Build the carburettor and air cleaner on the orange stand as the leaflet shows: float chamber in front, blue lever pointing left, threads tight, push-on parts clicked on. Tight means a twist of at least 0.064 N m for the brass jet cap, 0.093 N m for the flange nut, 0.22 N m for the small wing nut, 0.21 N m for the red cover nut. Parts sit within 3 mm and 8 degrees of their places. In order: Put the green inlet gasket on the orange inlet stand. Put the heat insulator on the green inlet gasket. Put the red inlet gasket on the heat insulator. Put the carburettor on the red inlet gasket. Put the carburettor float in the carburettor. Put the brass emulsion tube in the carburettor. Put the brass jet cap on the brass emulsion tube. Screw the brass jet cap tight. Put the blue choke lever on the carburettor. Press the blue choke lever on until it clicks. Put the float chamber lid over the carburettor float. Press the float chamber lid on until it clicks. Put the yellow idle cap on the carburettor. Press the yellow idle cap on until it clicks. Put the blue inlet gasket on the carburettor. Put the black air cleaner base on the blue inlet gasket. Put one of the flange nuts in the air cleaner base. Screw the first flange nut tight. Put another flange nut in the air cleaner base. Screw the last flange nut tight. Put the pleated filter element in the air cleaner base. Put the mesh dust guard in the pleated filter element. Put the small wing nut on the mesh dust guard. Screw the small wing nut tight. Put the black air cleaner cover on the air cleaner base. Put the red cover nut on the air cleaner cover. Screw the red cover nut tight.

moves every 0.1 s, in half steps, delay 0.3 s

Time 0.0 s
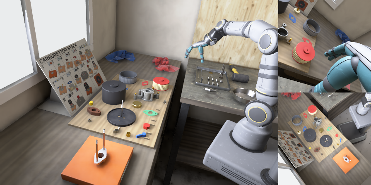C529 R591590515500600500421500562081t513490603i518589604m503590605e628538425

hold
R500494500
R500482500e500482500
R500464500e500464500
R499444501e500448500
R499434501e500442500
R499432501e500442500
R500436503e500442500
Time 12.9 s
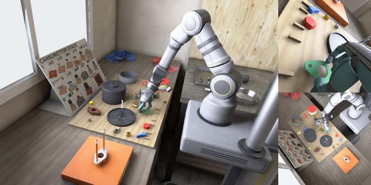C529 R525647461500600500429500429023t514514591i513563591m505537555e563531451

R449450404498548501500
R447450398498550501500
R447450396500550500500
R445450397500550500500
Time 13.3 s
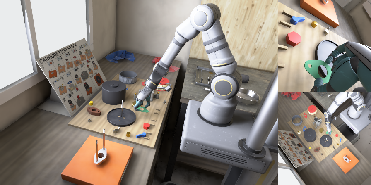C529 R520639452500600500418500442023t514514591i513563591m505537555e569525443

R445450399500550500500
R452454409500546500500
R458460420498540501500
R464464430498534501500
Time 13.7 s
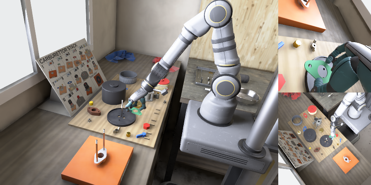C529 R511631436500600500406500466023t514514591i513563591m505537555e576520433

R470470441498528501500e509496458
R476476449500524500500e507498452
R478478455500522500500e505500447
R477478457500520500500e505502447
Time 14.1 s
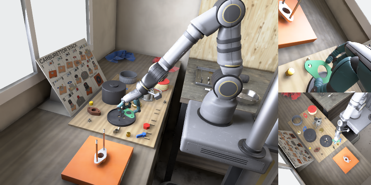C529 R504625423500600500401500489023t514514591i513563591m505537555e580518426

R477478457500520500500e504504451
R472474451501522502500e504506451
R463466433501532502500e502510444
R452456416501542502500
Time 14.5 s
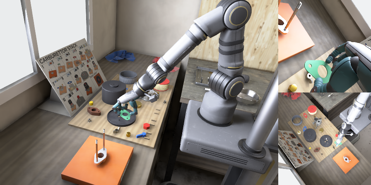C529 R501622415500600500400500501023t514514591i513563591m505537555e580518419

R445450403501548502500
R443450398501550502500
R443454393500550500500e464530441
R444462395500550500500e451536446
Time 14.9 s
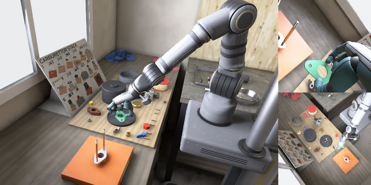C529 R496617406500600500401500517023t514514591i513563591m505537555e581519411

R447476398498548501500e440544451
R456494414498542501500e439548455
R467516438498534501500e445544464
R481524462500524500500e458536476
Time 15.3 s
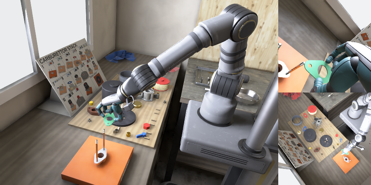C529 R487610390500600501409500542023t514514591i513563591m505537555e576523401

R489522483
R496512495498508501500
hold
hold
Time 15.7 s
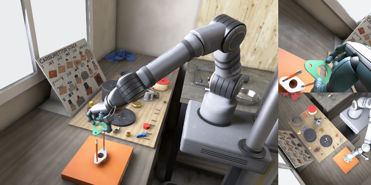C529 R481610378500600500420500560023t514514591i513563591m505537555e568530395

R501500502500500500500
hold
R503504503
R509514507501498502500
